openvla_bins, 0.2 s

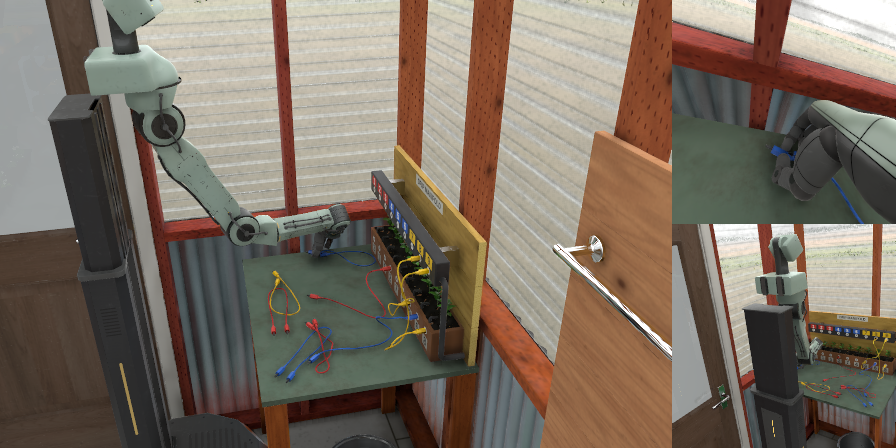R -78 109 2227, -32 84 44, 6 -45 89, 0, tips 23 42 129, 24 67 132, 8 52 78, -13 49 70. Base. Camera 1121, -2 -89 -45

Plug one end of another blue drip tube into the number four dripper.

128 128 128 128 128 128 0 128 128 128 128 128 128 128 129 127 128 129 126 128 128 128
